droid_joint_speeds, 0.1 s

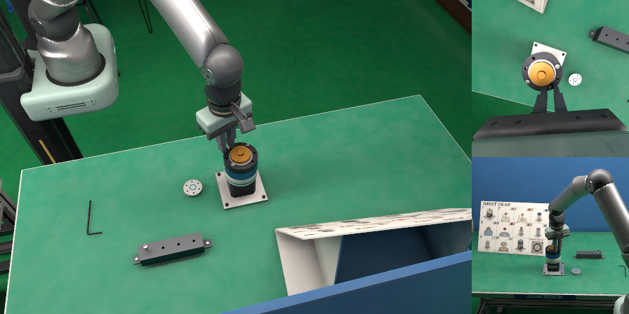R joints 43 33 -9 97 6 50 13, 388 -409 146, 0 0 -100, -92 -39 0, 12. Torso joints 522. Camera 291 -962 827, 13 60 -79, 97 -23 -2

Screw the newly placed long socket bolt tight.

[0.49, -0.01, 0.62, -0.03, -0.44, 0.02, -1.82, 0.80, -0.007]
